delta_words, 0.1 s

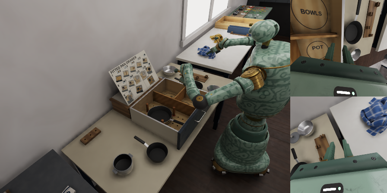R 564 820 1631, -45 68 57, 79 0 62, 26. L 264 842 1176, 14 89 44, 73 -39 56, 26. Base. Camera 1768, -5 63 78, 100 8 0

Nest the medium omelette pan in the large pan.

R right 0 L right 9 away 15 tipnear 1 cw 10 B500500500
